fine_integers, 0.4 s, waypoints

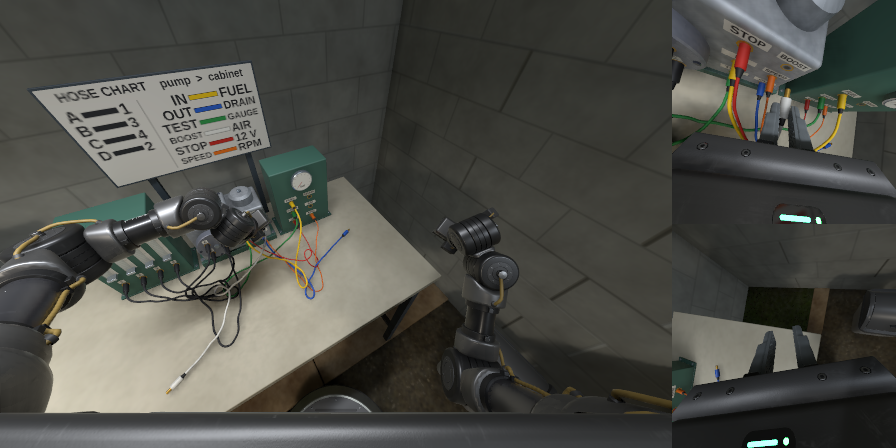R 547 -337 187, 57 -23 -79, -60 -77 -21, 25. L 620 248 160, 67 1 -74, 45 -79 40, 14. Base. Head 0 48. Camera 129 1 718, 67 0 -74, 0 -100 0
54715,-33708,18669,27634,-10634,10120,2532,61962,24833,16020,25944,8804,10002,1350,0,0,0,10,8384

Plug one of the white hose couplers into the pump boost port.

54704,-33737,18648,27636,-10636,10119,2532,63094,25928,15965,25940,8816,10000,0,1,1,-3,12,8381
